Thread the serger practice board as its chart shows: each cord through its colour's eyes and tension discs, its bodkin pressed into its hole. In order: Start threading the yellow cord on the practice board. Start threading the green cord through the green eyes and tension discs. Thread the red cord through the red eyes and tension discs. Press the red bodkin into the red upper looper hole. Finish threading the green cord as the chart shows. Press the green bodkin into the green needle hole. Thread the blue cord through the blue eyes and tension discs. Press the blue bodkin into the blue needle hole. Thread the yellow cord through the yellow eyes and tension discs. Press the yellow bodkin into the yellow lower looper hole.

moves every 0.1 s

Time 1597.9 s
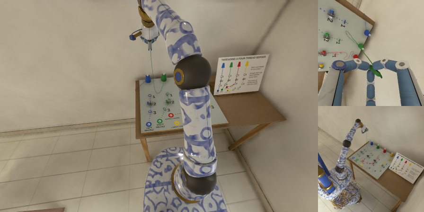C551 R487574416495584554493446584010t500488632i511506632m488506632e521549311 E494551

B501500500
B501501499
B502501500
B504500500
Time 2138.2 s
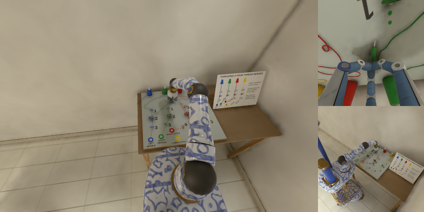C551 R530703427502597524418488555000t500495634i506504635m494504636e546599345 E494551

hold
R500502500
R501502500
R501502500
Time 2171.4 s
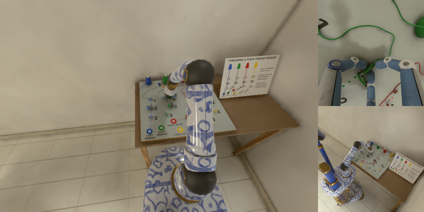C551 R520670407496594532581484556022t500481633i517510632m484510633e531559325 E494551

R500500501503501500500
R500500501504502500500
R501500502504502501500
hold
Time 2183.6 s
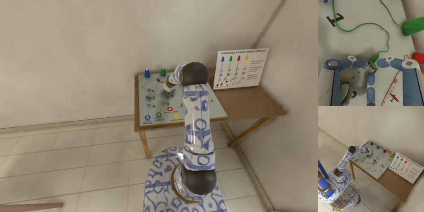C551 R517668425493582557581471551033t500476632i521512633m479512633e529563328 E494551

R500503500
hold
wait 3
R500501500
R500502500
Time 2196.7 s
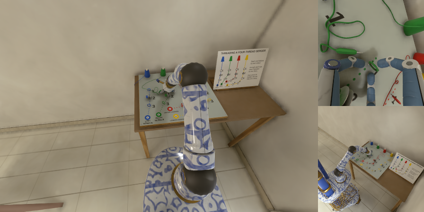C551 R517669425493582557581471551032t500476633i522512632m480512632e529564329 E494551

hold
R500493500i499500500
R500482499
R500474498i499500500
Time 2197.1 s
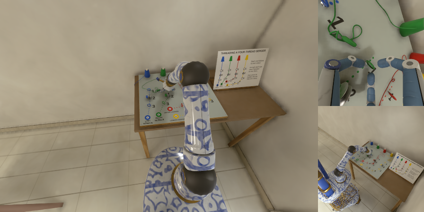C551 R517664425493582557581471551032t500476633i521512632m480512632e529562327 E494551

R501473498
R501473499
R500473499
R500480499
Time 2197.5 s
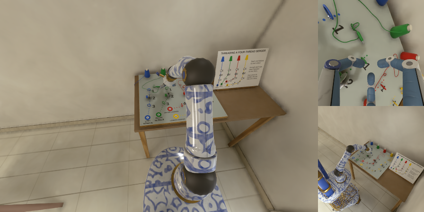C551 R517652424493582557581471551032t500476633i521512632m480512632e530556322 E494551

hold
hold
hold
hold
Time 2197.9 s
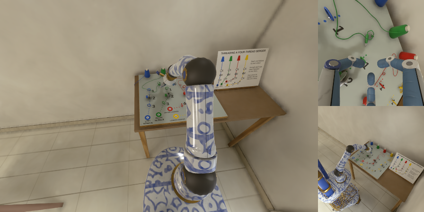C551 R517651424493582557581471551032t500476633i521512632m480512632e530556321 E494551

hold
hold
hold
hold
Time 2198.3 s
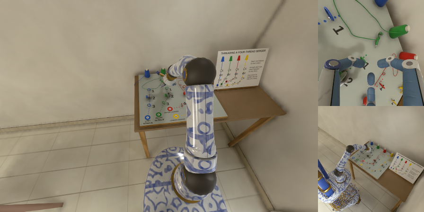C551 R517651424493582557581471551032t500476633i521512632m480512632e530556321 E494551

hold
hold
hold
hold
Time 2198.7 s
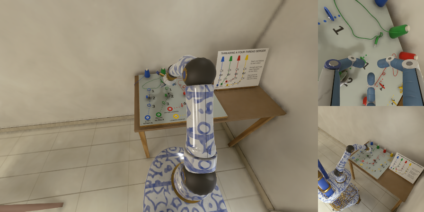C551 R517651424493582557581471551032t500476633i521512632m480512632e530556321 E494551

hold
hold
hold
R497497496498495497500t500502500i499499500m501499500
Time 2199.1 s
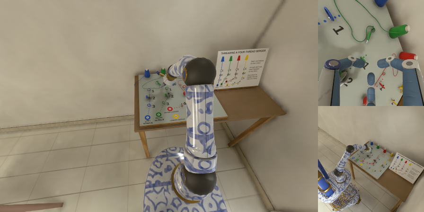C551 R517651424493582556581471552032t500476633i521512632m480512632e530556321 E494551

R494495492496490493500t500505500i496498500m504498500
R493495491495488492500
R492497490494487492500t500500499i499499500m501499500
R492498490494487491500t500501499i498499499m502499499
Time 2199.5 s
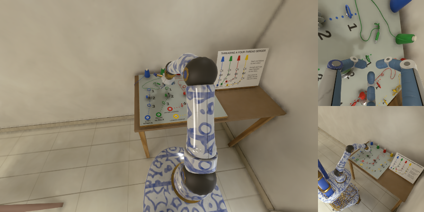C551 R514650420494587548565467568025t500480632i518511632m483510632e530555320 E494551

R491499489494486491500t500499500i500499500m500499500
R491499489494486492500t500501500i498499499m502499499
R492498490494486493500
R492499490493486493500t500501501i499500501m500500501
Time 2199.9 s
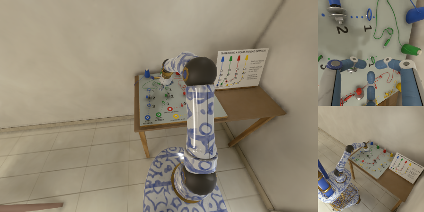C551 R510649415495592539545467583022t500480632i516510631m484509632e529554320 E494551

R492500490493485493500t500501500i499499500m501499500
R492500489493485494500m501499500
R491499489494485494500i500500501m500500501
R492499490494485494500m499501501
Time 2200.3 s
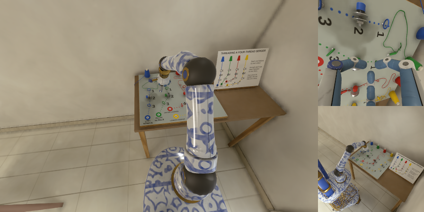C551 R506649410496596529521472594021t500481632i516509632m484509632e529555321 E494551

R492500490493485495500t500500501
R492500490493485496500
R492499489493485496500
R492499490494486496500
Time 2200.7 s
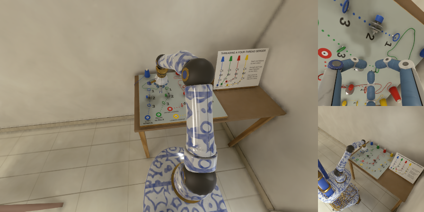C551 R503649405497598518498481598022t500481633i516510633m483510633e529557322 E494551

R493500491494487497500
R496500494496492498500
R499500498
hold
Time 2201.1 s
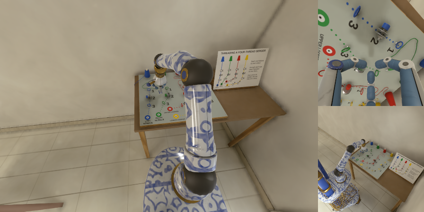C551 R501649403498599514488486598022t500481633i516510633m483510633e529558323 E494551

hold
hold
B501500500
B507501500
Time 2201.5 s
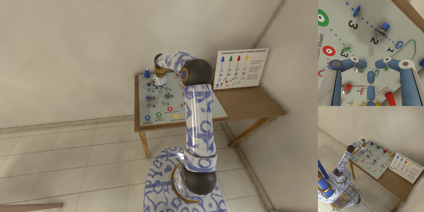C551 R501649403498599514488486598022t500481633i516510633m483510633e529558323 E494551

B516501500
B525502500
B531502500
B534503500
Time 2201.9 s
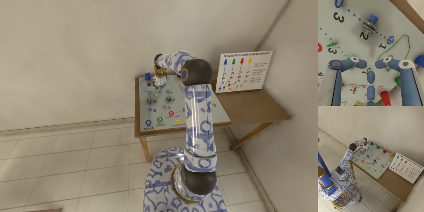C551 R502649403498599514488486598022t500481633i516510633m483510633e529558321 E494551

B535503500
B532502500
B526502500
B517501499
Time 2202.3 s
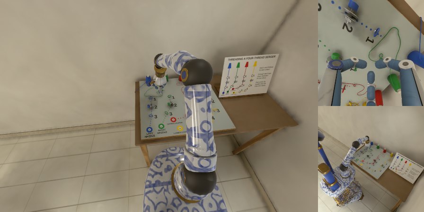C551 R502649403498599514488486598022t500481633i516510633m483510633e529558322 E494551

hold
hold
R500499499
hold
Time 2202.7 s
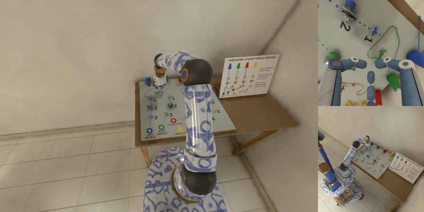C551 R501649403498599514488486598022t500481633i516510633m483510633e529558323 E494551

hold
hold
hold
hold
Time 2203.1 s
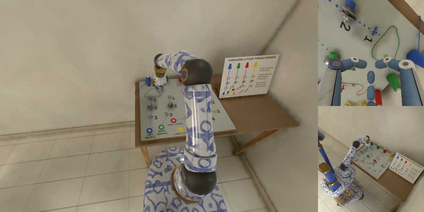C551 R501649403498599514488486598022t500481633i516510633m483510633e529558323 E494551

hold
hold
hold
R499506501496498499500
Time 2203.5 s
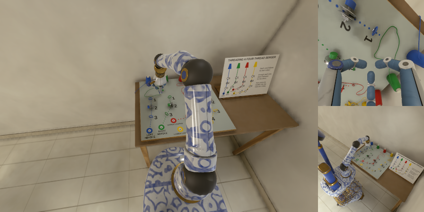C551 R501649403498599513487487598022t500481633i516510633m483510633e529558323 E494551

R498512502493497499500
R497517502492497499500
R497519501492497499500
R497522502495497499500
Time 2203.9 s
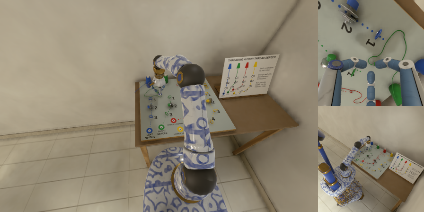C551 R500657403500600501483499598022t500481633i516510633m483510633e527566330 E494551

R496524503498498499500
R497523502
R498521501
R499517500
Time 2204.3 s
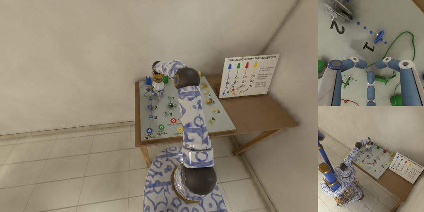C551 R499667404500600500481500598022t500481633i516510633m483510633e526572334 E494551

R499514500
R500512500
R500510500
R500505499
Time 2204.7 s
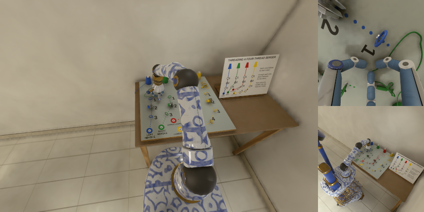C551 R499672404500600500481500598022t500481633i516510633m484510632e525574336 E494551

hold
hold
Ri500500499
Rt500501500i499499500m500499501
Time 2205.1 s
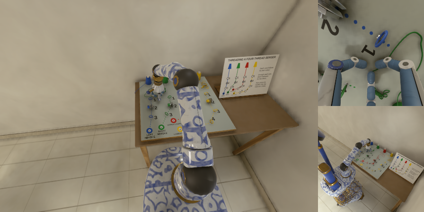C551 R499672404500600501481500598022t500481633i516510633m484510632e525574336 E494551

Rt500505500i495497500m504497501
R500501500i496497500
R500500500t500505500i495497500
Rt500504500i495497500m504498501
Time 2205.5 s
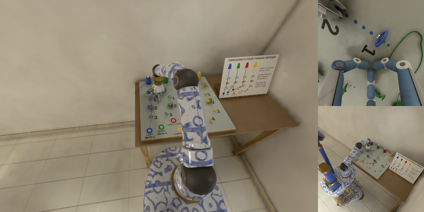C551 R499672404500600500481500598012t500487633i512507633m488507632e525574335 E494551

Rt500504500i495497500m504498501
Rt500504500i495497500m504498501
Rt500505500i495497499m504497500
Rt500505500i495497499m504497500
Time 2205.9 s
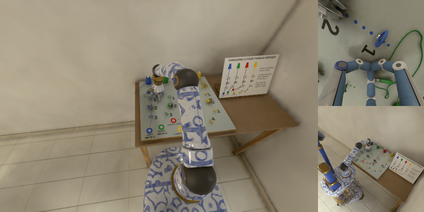C551 R499672404500600500481500598001t500492633i506504633m492505632e525574335 E494551

Rt500505500i495497500m504497501
Rt500506499i495497499m504498500
Rt500506499i494496499m505497500
Rt500507498m505497499
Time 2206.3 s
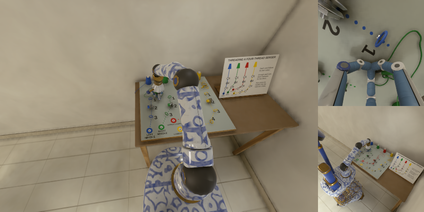C551 R499671404500600501481499598000t500493635i505504635m494504634e525574336 E494551

R500501500m506496499
Rt500505496i495496496m504498497
R500501501t500508494i492494493m507496494
Ri491494493m508495494
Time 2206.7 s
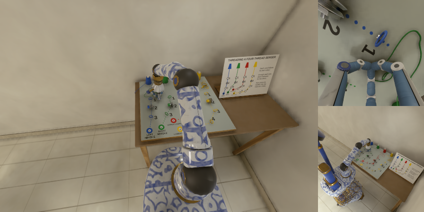C551 R499671404500600500481500598000t500493635i505504636m494504635e525574335 E494551

Ri491494493
R500500500
hold
Rm508495494
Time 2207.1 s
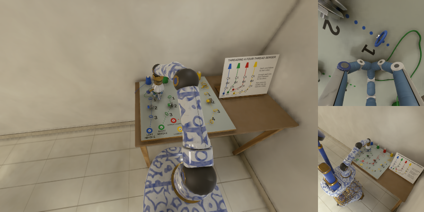C551 R499671404500600500481500598000t500493635i505504636m494504635e525574335 E494551

hold
hold
hold
R500494500
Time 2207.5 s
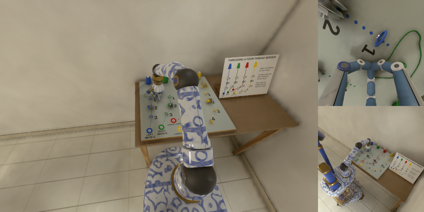C551 R499671404500600500481500598000t500493635i505504636m494504635e525574335 E494551

R500487501
R500479501501501501500
R500474501
R500469501502500500500
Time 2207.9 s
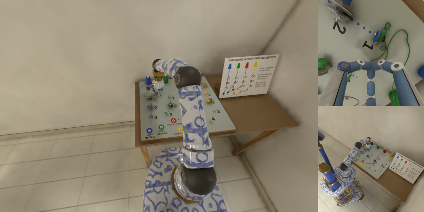C551 R499661405499600502482498598000t500493635i505504636m494503635e526570333 E494551

R500467502503500500500t500503497i498498497m503499498
R500466502503501500500t500502497i499498497m502499498
R501466502503501501500m502498498
R500466502503501501500t500503497i497497496m504497497
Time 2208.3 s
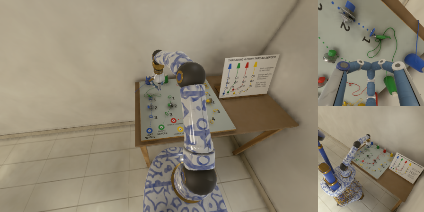C551 R499646406499600507483493598000t500493635i507504635m493504634e527564328 E494551

R501466502503501500500t500505497i495496496m505497497
R500466503504501500500m505497496
R500466503504500501500t500505497i495496496
R500466502503500501500t500504497
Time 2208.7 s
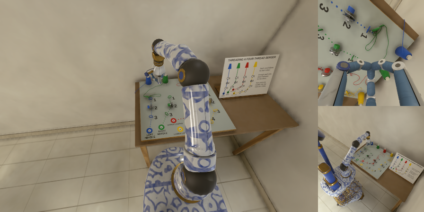C551 R499631407498599513484487598000t500493635i507504635m494504634e527558324 E494551

R501466503503501501500
R501466503504501501500
R501466503504501500500
R500466503504501500500m504498497
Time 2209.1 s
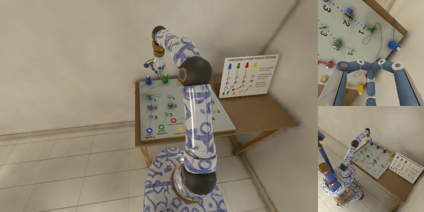C551 R499616409497598519486481597000t500493634i507504635m494504634e527555320 E494551

R500467503504501501500
R500469502504501501500
R500471502503501501500
R500476502503500500500
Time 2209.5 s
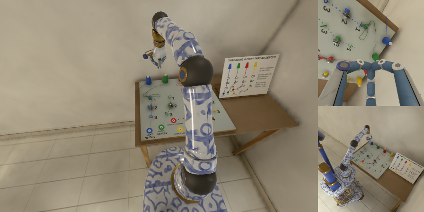C551 R499603410496597524487476596000t500493634i506504635m494504634e526553318 E494551

R500483502502500500500i496496496
R500490501t500503497
hold
hold
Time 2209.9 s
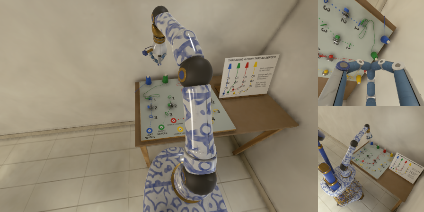C551 R499599410496597525487475596000t500492634i506504634m494504633e526554318 E494551

hold
hold
hold
hold
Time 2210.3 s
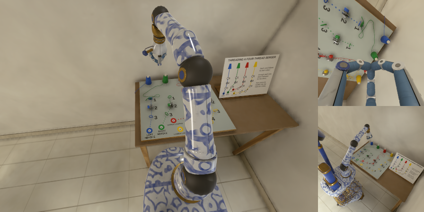C551 R499599410496597525487475596000t500492634i506504634m494503633e526554318 E494551

Rm503498497
hold
hold
hold
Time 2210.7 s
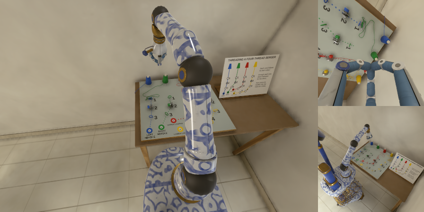C551 R499599410496597525487475596000t500492634i506504634m494503633e526554318 E494551

hold
hold
hold
hold
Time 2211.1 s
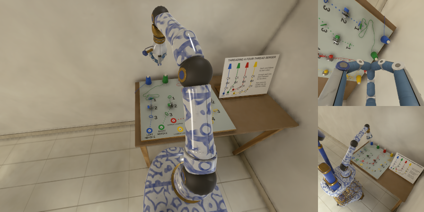C551 R499599410496597525487475596000t500492634i506504634m494503633e526554318 E494551

Rt500503497
hold
hold
Rm503499498
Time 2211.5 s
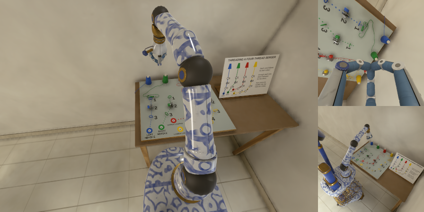C551 R499599410496597525487475596000t500492633i506504634m494503633e526554318 E494551

Ri497497497
hold
hold
hold
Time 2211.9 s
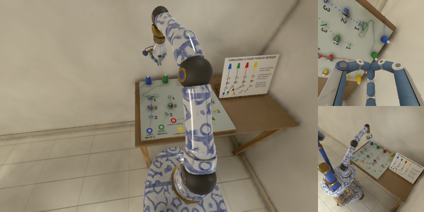C551 R499599410496597525487475596000t500492633i506504634m494503633e526554318 E494551

hold
hold
hold
hold
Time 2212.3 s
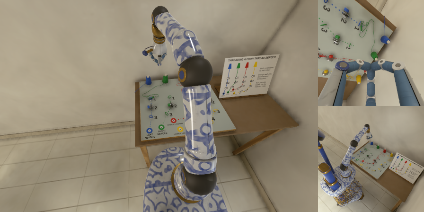C551 R499599410496597525487475596000t500492633i506504634m494503633e526554318 E494551

hold
hold
hold
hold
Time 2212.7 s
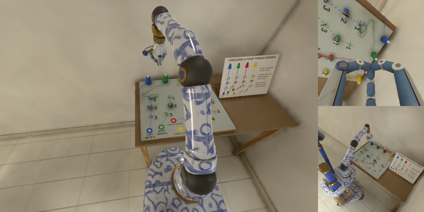C551 R499599410496597525487475596000t500492633i506504634m494503633e526554318 E494551

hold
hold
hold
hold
